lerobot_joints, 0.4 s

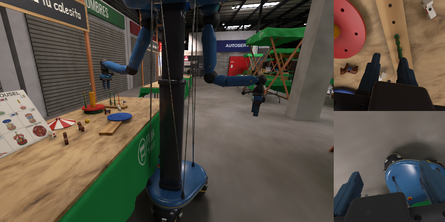R joints 96 -1 96 0 -94 4, 42 -562 856, 0 0 -100, -98 18 0, 94. L joints 75 23 83 0 -105 -9, 207 689 961, -1 0 -100, 91 -40 -1, 30. Torso joints 793. Base. Camera -1096 -176 1168, 94 20 -28, 21 -98 1
{"right_j1.pos": 96.2, "right_j2.pos": -1.3, "right_j3.pos": 95.5, "right_j4.pos": -0.1, "right_j5.pos": -94.0, "right_j6.pos": 4.1, "right_grip.pos": 100, "left_j1.pos": 74.8, "left_j2.pos": 22.6, "left_j3.pos": 82.6, "left_j4.pos": -0.4, "left_j5.pos": -105.1, "left_j6.pos": -8.8, "left_grip.pos": 32, "t1.pos": 792.9, "forward.pos": 0.0, "left.pos": 0.0, "turn_left.pos": 0.0}

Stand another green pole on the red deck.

{"right_j1.pos": 96.2, "right_j2.pos": -1.3, "right_j3.pos": 95.5, "right_j4.pos": -0.1, "right_j5.pos": -94.0, "right_j6.pos": 4.0, "right_grip.pos": 100, "left_j1.pos": 72.3, "left_j2.pos": 21.1, "left_j3.pos": 82.3, "left_j4.pos": -0.1, "left_j5.pos": -103.5, "left_j6.pos": -6.3, "left_grip.pos": 32, "t1.pos": 792.9, "forward.pos": 0.2, "left.pos": 0.0, "turn_left.pos": 0.0}
